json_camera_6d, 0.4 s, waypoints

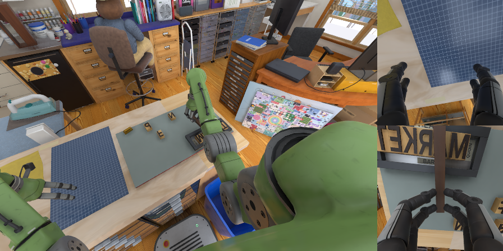R 33 -48 803, 0 62 78, -78 49 -39, 12, tips 18 -13 146, 18 14 146, -18 14 146, -18 -14 146. L -522 275 536, -1 61 79, 96 -20 18, 126, tips 18 74 147, 18 -74 147, -18 -74 147, -18 74 147. Base. Head -26 51. Camera 686, 0 -62 -78
{"right": {"position": [0.033, -0.048, 0.803], "rotation": [0.627, 0.613, -0.481, -0.779, 0.490, -0.391], "gripper": 0.012, "thumb": [0.018, -0.013, 0.146], "index": [0.018, 0.014, 0.146], "middle": [-0.018, 0.014, 0.146], "ring": [-0.018, -0.014, 0.146]}, "left": {"position": [-0.522, 0.275, 0.536], "rotation": [-0.269, -0.763, 0.588, 0.963, -0.203, 0.176], "gripper": 0.126, "thumb": [0.018, 0.074, 0.147], "index": [0.018, -0.074, 0.147], "middle": [-0.018, -0.074, 0.147], "ring": [-0.018, 0.074, 0.147]}, "base": [0.000, 0.000, 0.000], "head": [-0.451, 0.896]}

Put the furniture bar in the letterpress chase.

{"right": {"position": [0.033, -0.028, 0.788], "rotation": [0.909, 0.323, -0.263, -0.416, 0.710, -0.568], "gripper": 0.000, "thumb": [0.018, 0.010, 0.135], "index": [0.018, -0.018, 0.128], "middle": [-0.018, -0.018, 0.128], "ring": [-0.018, 0.016, 0.130]}, "left": {"position": [-0.522, 0.276, 0.536], "rotation": [-0.270, -0.762, 0.589, 0.963, -0.205, 0.176], "gripper": 0.126, "thumb": [0.018, 0.074, 0.147], "index": [0.018, -0.074, 0.147], "middle": [-0.018, -0.074, 0.147], "ring": [-0.018, 0.074, 0.147]}, "base": [0.000, 0.000, 0.000], "head": [-0.437, 0.895]}
